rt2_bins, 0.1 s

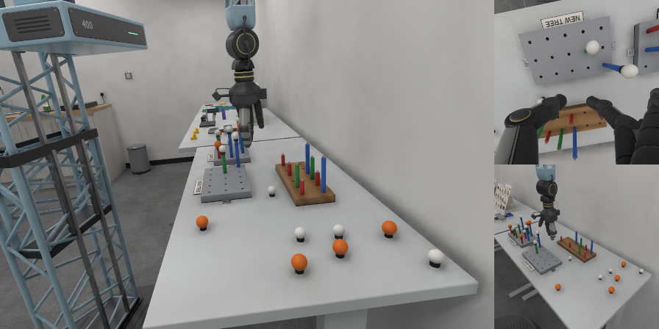R 496 159 153, -1 3 -100, 0 100 3, 35, tips 0 -30 175, 30 125 157, 0 28 178, -30 123 159. Camera 635 -721 364, -16 93 -32, 99 14 -8

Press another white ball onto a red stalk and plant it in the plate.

0 138 113 121 127 128 139 197 128 128 128 128 128 128 128 128 128 128 128 128
